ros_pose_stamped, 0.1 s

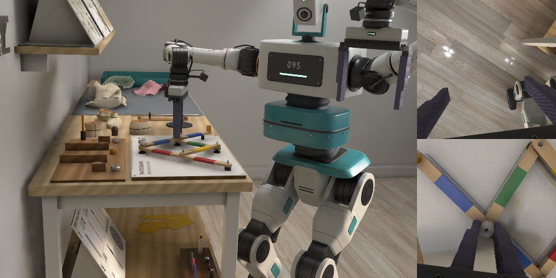R 345 -321 58, 0 -1 -100, 83 56 -1, 23. L 426 370 273, 0 0 -100, 0 -100 0, 128. Base. Camera 1542 821 452, -74 -62 -24, -65 76 3
right_pose: {position: {x: 0.3445, y: -0.3208, z: 0.0579}, orientation: {x: 0.467, y: 0.884, z: -0.003, w: 0.000}}
right_gripper: {position: 0.0232}
left_pose: {position: {x: 0.4263, y: 0.3700, z: 0.2729}, orientation: {x: 1.000, y: 0.001, z: 0.000, w: 0.000}}
left_gripper: {position: 0.1280}
base: {forward: 0.0000, left: 0.0000, turn_left: 0.000}

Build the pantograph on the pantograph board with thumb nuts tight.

right_pose: {position: {x: 0.3447, y: -0.3208, z: 0.0580}, orientation: {x: 0.512, y: 0.859, z: -0.003, w: 0.000}}
right_gripper: {position: 0.0002}
left_pose: {position: {x: 0.4263, y: 0.3700, z: 0.2728}, orientation: {x: 1.000, y: 0.001, z: 0.000, w: 0.000}}
base: {forward: 0.0000, left: -0.0001, turn_left: 0.000}
